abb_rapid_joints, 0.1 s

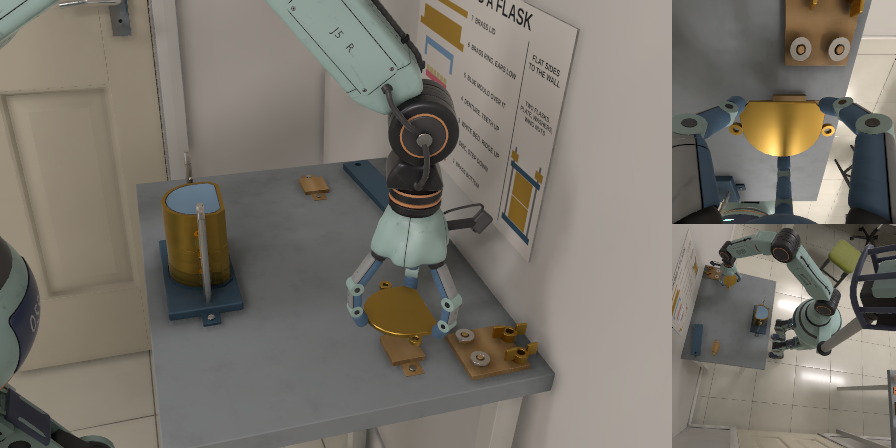R joints 16 42 89 3 42 101, 523 -159 61, 0 0 -100, -49 -87 0, 92, tips 0 -56 147, 45 25 146, -47 27 147. Torso joints 280. Base. Camera 245 -788 605, 24 82 -53, 96 -27 3
MoveAbsJ [16.2,41.8,88.6,3.0,42.1,100.9], vmax, fine, tool0;
g_MoveTo 92.1;
Set_thumb [0.0,-55.8,146.6];
Set_index [45.3,25.4,146.3];
Set_middle [-47.3,27.0,146.6];
Set_torso [280.2];
Set_base [0.0,0.0,0.0];

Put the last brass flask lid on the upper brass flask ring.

MoveAbsJ [13.8,34.3,95.2,2.5,43.0,104.1], vmax, fine, tool0;
g_MoveTo 77.3;
Set_thumb [0.0,-40.3,145.6];
Set_index [24.5,15.1,143.3];
Set_middle [-25.2,14.7,143.6];
Set_base [-0.1,0.0,0.0];
